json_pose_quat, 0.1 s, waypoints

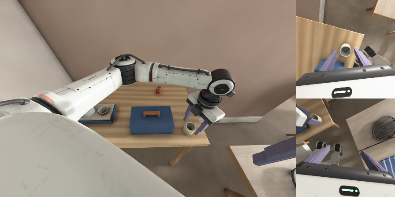R 330 -229 217, 0 0 -100, 0 -100 0, 128. L 450 -15 60, 0 0 -100, -57 -83 0, 70. Base. Head 31 46. Camera 138 42 496, 59 36 -73, 52 -85 0
{"right": {"position": [0.330, -0.229, 0.217], "rotation": [0.001, -1.000, 0.000, 0.000], "gripper": 0.128}, "left": {"position": [0.450, -0.015, 0.060], "rotation": [0.000, 0.955, -0.296, 0.001], "gripper": 0.070}, "base": [0.000, 0.000, 0.000], "head": [0.549, 0.811]}

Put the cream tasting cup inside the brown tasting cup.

{"left": {"position": [0.450, -0.015, 0.054], "rotation": [-0.001, 0.955, -0.298, 0.001]}, "base": [0.000, 0.000, 0.001]}
